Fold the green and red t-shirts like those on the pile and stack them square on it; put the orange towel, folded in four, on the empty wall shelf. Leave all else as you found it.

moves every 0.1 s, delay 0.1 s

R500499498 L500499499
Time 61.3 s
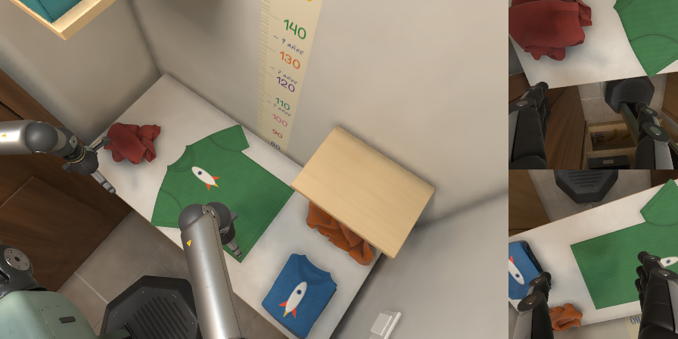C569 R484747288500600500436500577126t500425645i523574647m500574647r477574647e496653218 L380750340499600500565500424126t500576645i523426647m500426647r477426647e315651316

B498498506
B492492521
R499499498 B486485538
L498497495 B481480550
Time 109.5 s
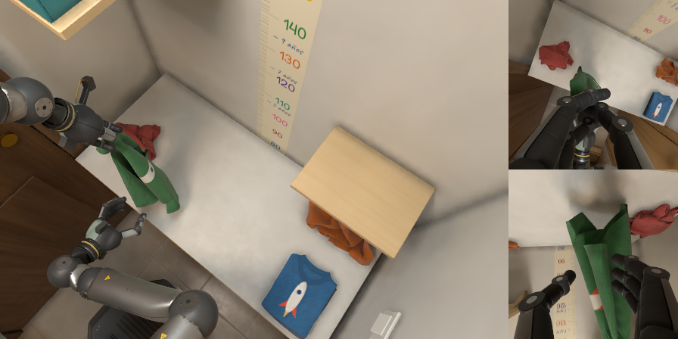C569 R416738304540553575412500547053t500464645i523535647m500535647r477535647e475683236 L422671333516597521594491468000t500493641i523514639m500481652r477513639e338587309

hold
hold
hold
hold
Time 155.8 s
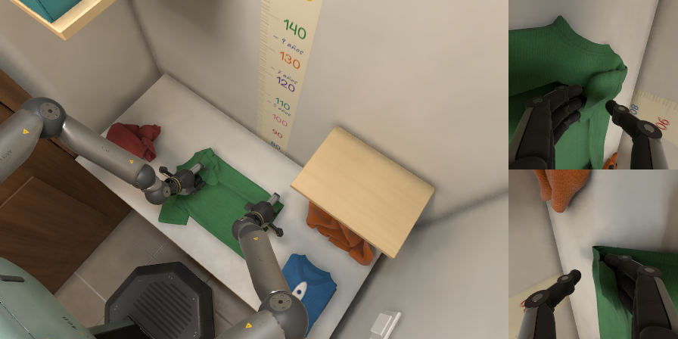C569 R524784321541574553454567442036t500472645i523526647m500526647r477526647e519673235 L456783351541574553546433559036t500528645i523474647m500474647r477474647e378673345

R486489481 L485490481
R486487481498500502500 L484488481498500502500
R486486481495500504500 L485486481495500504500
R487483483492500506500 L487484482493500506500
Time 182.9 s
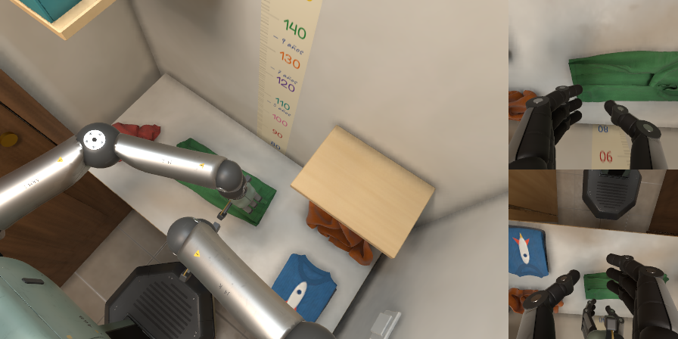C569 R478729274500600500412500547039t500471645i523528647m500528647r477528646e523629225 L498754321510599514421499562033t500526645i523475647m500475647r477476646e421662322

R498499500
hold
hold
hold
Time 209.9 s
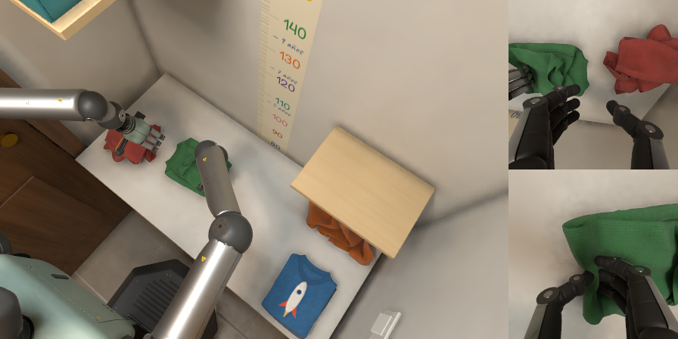C569 R472789349491599506415489552002t500492641i523511644m500513645r477511644e492685278 L417751372515597519415503553039t500529645i523472647m500472646r477472647e337659346

Rt500505498i500497500m500494499r500497500
Rt500506498i500497500r500497500
Ri500497499m500493498r500497499
Ri500497499r500496499
R500500499t500507497i500497499m500493498
R500496499e495498502 L500495499e501497501
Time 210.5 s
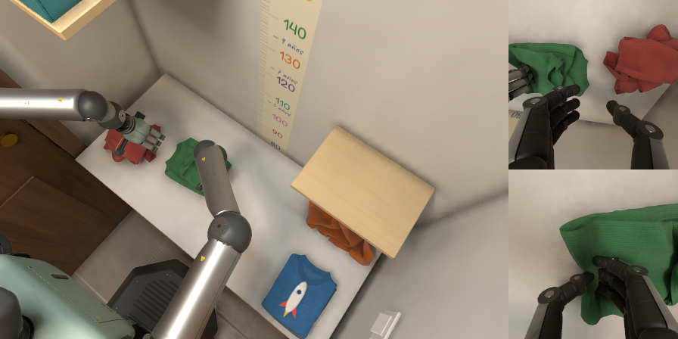C569 R472789349491599506415489552001t500493642i523508644m500512646r477509644e492685278 L417751372515597519415503553039t500529645i523472647m500472646r477472647e337659346

R500489498i500497499e496491502 L500487499e501489501
R500481498m500492497e497483502 L501479498e502481500
R500475498t500507497e498479501 L500474498e501479499
R500474498r500497499e498480501 L500474498e501480500
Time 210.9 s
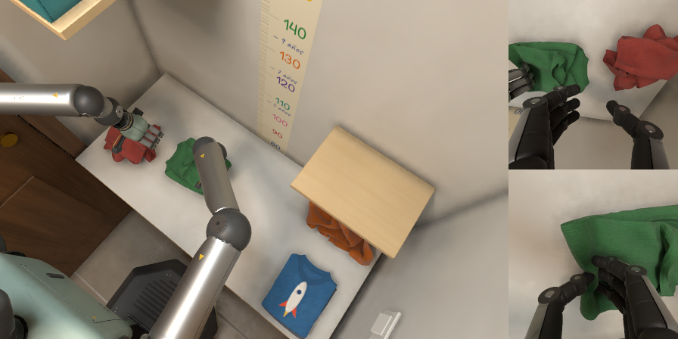C569 R472784349491599506415489552001t500493642i523507644m500512646r477508644e492680278 L417745372515597519415503553039t500529645i523472647m500472646r477472647e337654346

R500477498i500498500e497482502 L500478498e502481501
R500478498e496481502 L500479499e502479501
R500478498e496481502 L500479499e502479501
R500478498i500498499r500497499e496481502 L501479498e502479501
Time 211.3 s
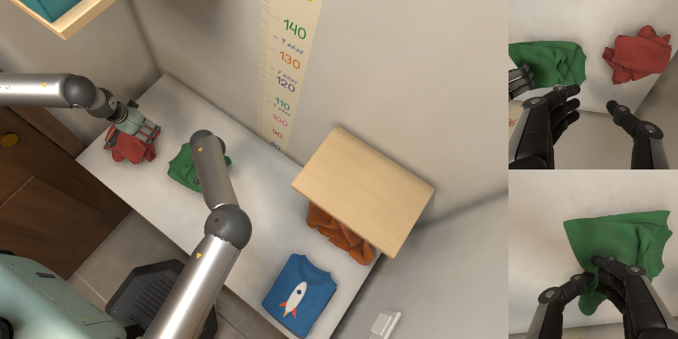C569 R472773349491599506415489552001t500493642i523506644m500512646r477508644e492670278 L417735372515597519415503553039t500529645i523472647m500472646r477472647e336645346

R500482498t500508497e496483502 L500482498e503480501
R500490498e495490503 L500489498e503488501
Re496498502 Le502497501
Rm500491497r500497499
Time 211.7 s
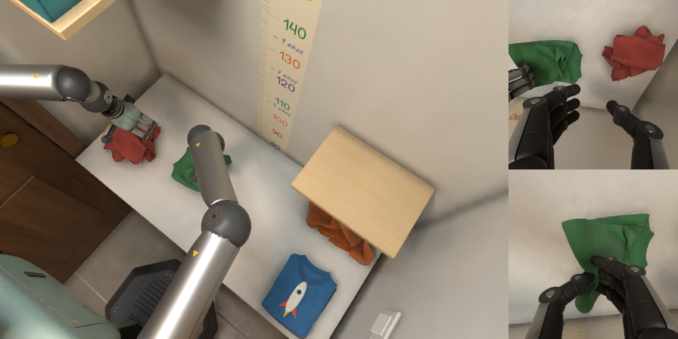C569 R471767349491599506415489552001t500493642i523506644m500513646r477507644e492663278 L417729372515597519415503553039t500529645i523472647m500472646r477472647e337637346

R501498499i500498499
Rr500496499
Rm500490497
Rt500508496i500498500
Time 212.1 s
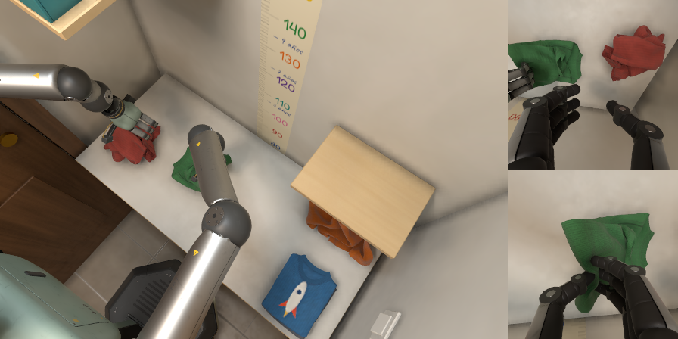C569 R472767349491599506415489552001t500494642i523506644m500513646r477507645e492663278 L417729372515597519415503553039t500529645i523472647m500472646r477472647e337637346

hold
Ri500497500
hold
Rt500509496
Ri500498499m500490497r500496499
hold
Ri500498499
Rm500489496
Ri500498499
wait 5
R500498498 L500500498
R500495498e496499502 Le502499501
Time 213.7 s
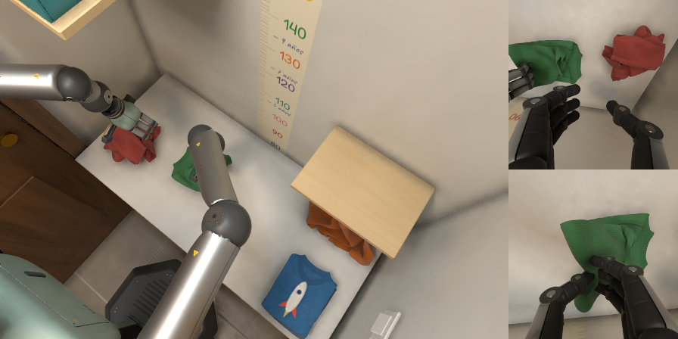C569 R472767349491599506415489552001t500493643i523504644m500512647r477506645e492663278 L417729372515597519415503553039t500529645i523472647m500472646r477472647e337637346

R500492498e496495502 Le503496502
R500489498e496492502 Le503495502
R500488498e496491502 Le504495503
R500485498e496489502 Le504494503
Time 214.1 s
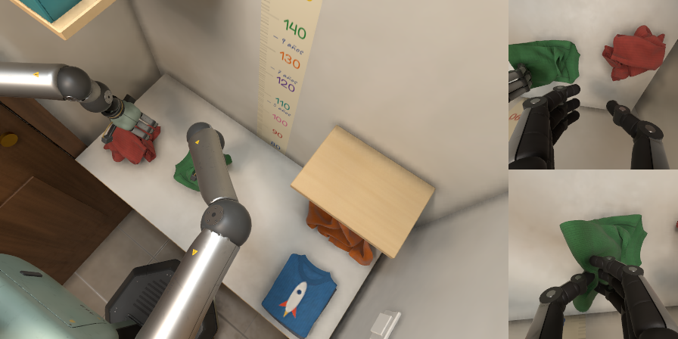C569 R471764349491599506415489552001t500493643i523504644m500512647r477506645e492660278 L417729372515597519415503553039t500529645i523472647m500472646r477472647e337635347

R501483499e497486502 Le504492503
R501482498e497485502 Le505492503
R500480498e497483502 Le505491503
R500479498e496482502 Le505491503
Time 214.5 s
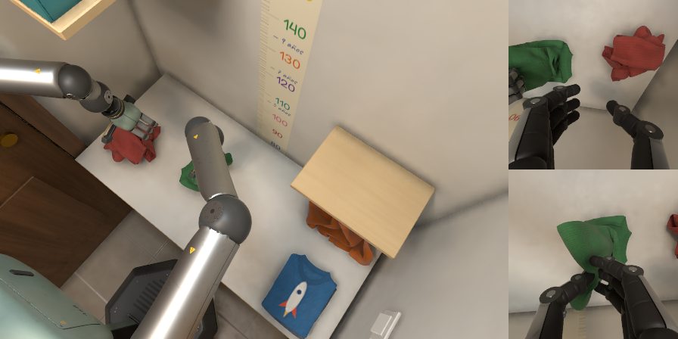C569 R472756349491599506415489552001t500493643i523504644m500512647r477506645e492653278 L417729372515597519415502553039t500529645i523472647m500472646r477472647e338632348

R500478498e496482502 Le505491503
R500477498e496481502 L501499499e506490503
R500478498e496481502 Le506490503
R500478498e496481502 Le506490503
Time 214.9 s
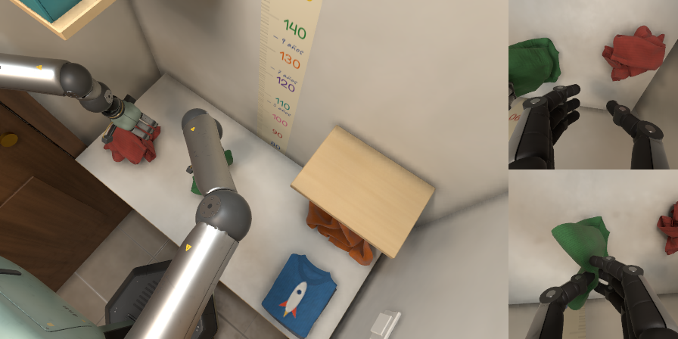C569 R472747349491599506415489552001t500493643i523504644m500512647r477506645e492644278 L417729372515597519415502553039t500529645i523472647m500472646r477472647e340627349

R500479498e496482502 L500499498e505491502
R500480498e496483502 Le506491502
R500481498e496484502 L500498498e505491501
R501483498e496486502 L500498498500500499500e505493502
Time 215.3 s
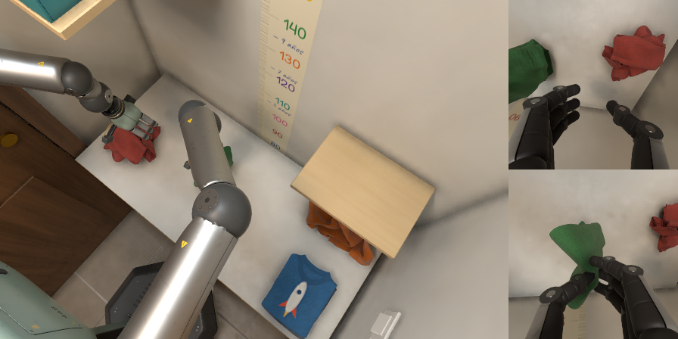C569 R471738349491599506415489552001t500493643i523504644m500512647r477506645e492635278 L417729372515597519415502553039t500529645i523472647m500472646r477472647e342622350

R500485498e497489502 Le504494501
R500487498e497491502 Le505496501
R500490498e497493502
R501492498
